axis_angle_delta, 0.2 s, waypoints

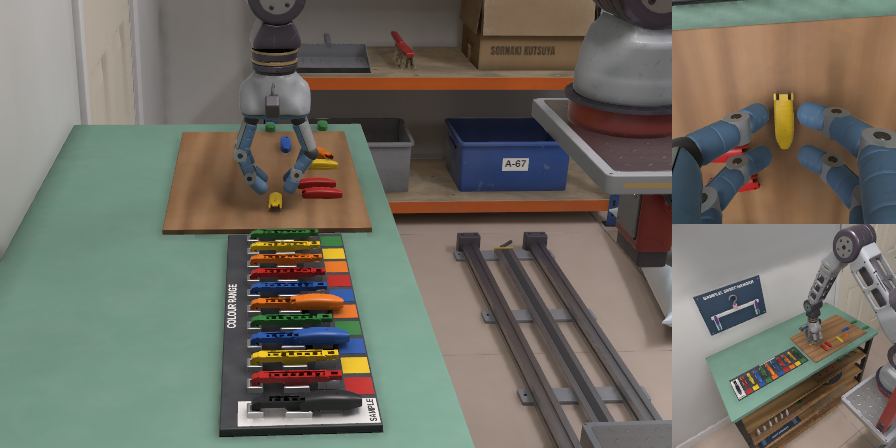R 763 42 46, 0 0 -100, 100 -4 0, 20, tips 19 -18 146, 18 18 147, -18 18 146, -18 -18 147. Base. Camera 798 1325 511, -8 -92 -38, -100 8 2

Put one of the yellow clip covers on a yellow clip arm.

position: 0.0 0.0 0.0; rotation: -0.60 -0.15 0.79 0.2; gripper: 2.0; index: 0.0 0.0 0.0; middle: 0.0 0.1 0.0; ring: 0.0 0.0 0.0
base: 0.0 0.0 0.0
